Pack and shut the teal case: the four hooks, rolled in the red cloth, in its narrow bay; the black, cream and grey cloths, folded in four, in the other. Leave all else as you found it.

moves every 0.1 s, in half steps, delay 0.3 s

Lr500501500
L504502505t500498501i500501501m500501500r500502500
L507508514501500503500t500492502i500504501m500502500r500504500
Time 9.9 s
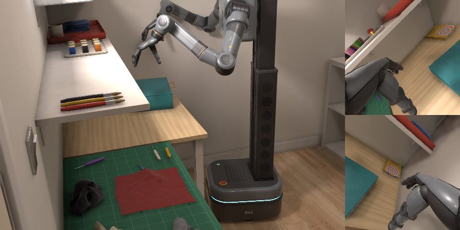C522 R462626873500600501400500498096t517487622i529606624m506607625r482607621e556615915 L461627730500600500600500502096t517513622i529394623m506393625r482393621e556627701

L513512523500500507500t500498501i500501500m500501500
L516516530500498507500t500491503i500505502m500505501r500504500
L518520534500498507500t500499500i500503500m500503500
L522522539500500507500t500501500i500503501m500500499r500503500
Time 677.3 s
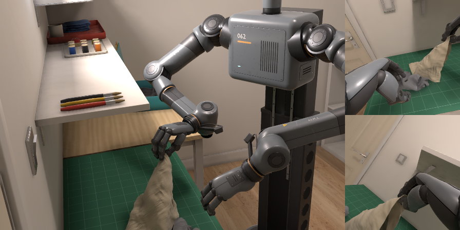C522 R486646518454575453436435459000t515546620i524555624m506556623r487552621e479614628 L522663478477589539590504544041t517482624i526425625m506425625r485425621e639596487

R511448495504490501500e486474500 L504494493513502506500e499494497
R512450493506490502500e487474498 L506496494511502505500
R510450492506490502500e488474497 L503494495511502505500
R509452494504490501500e489476498 L503496495513502506500
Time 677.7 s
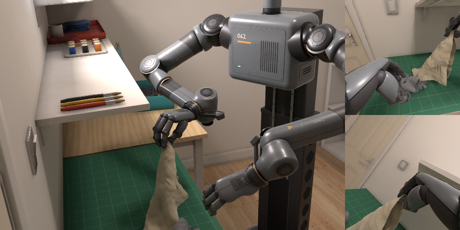C522 R489635517456576453441436452000t515546620i524554624m506556623r487552621e475608628 L523662477473584548590504543041t517482624i526425625m506425625r485425621e640595487

R509454494504492501500e491478496 L505496496511502505500
R509456494504492501500e492478494 L505494496508502506500
R507458493503492502500e492478494 L503496495508502506500
R506464494502494501500 L502496497509502504500
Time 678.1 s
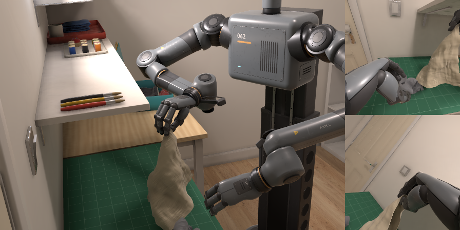C522 R491624516459578452445437445000t515546620i524554623m506556624r487552621e473603627 L524661476471578556591504542041t517482624i526425625m506425625r485425621e640596487

R506468494502494501500 L501496498508502503500
R505474496503496499500 L503498499505502503500
R504480498503498499500 L501498498505500503500
R503488499
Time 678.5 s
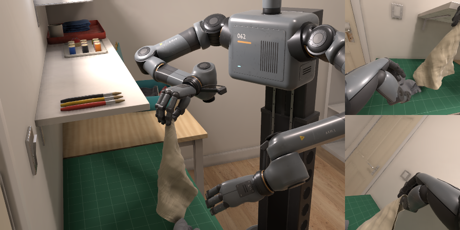C522 R493615515460578452449438441000t515546620i524554623m506556624r487552621e471598626 L525660475469573561591505541041t517482624i526425625m506425625r485425621e640599488

hold
hold
hold
hold
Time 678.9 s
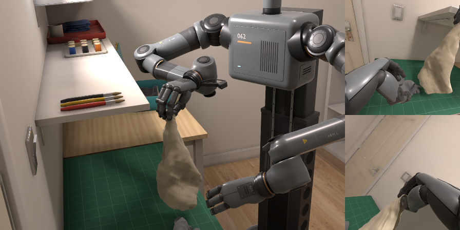C522 R494612514461579453450439439000t515546620i524554623m506556624r487552621e471597625 L525659475468570563591506541041t517482624i526425625m506425625r485425621e640600489

hold
hold
R500500500
hold
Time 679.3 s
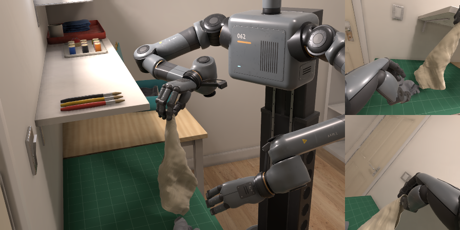C522 R494612514461579453450439439000t515546620i524554623m506556624r487552621e471597625 L525659475468571563591506541041t517482624i526425625m506425625r485425621e640600489

hold
hold
hold
hold
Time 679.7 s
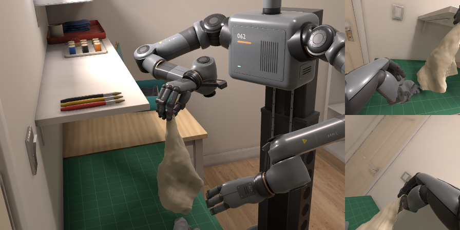C522 R494612514461579453450439439000t515546620i524554623m506556624r487552621e471597625 L525659475468571563591506541041t517482624i526425625m506425625r485425621e640600489

hold
hold
hold
hold
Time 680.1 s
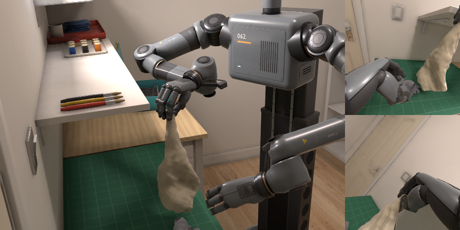C522 R494612514461579453450439439000t515546620i524554623m506556624r487552621e471597625 L525659475468571563591506541041t517482624i526425625m506425625r485425621e640600489

hold
hold
hold
hold
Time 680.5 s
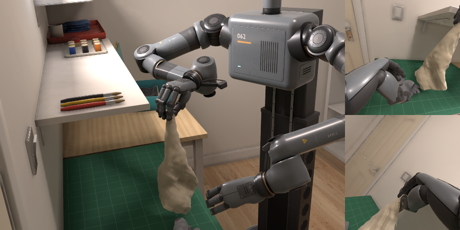C522 R494612514461579453450439439000t515546620i524554623m506556624r487552621e471597625 L525659475468571563591506541041t517482624i526425625m506425625r485425621e640600489

hold
hold
hold
hold
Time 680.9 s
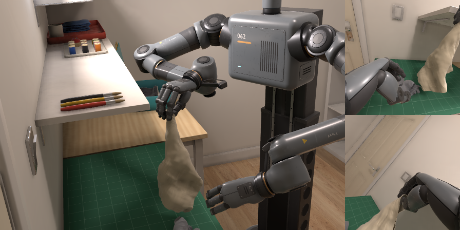C522 R494612514461579453450439439000t515546620i524554623m506556624r487552621e471597625 L525659475468571563591506541041t517482624i526425625m506425625r485425621e640600489

hold
hold
hold
hold
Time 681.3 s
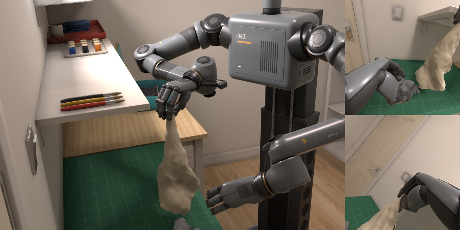C522 R494612514461579453450439439000t515546620i524554623m506556624r487552621e471597625 L525659475468571563591506541041t517482624i526425625m506425625r485425621e640600489

hold
hold
hold
hold
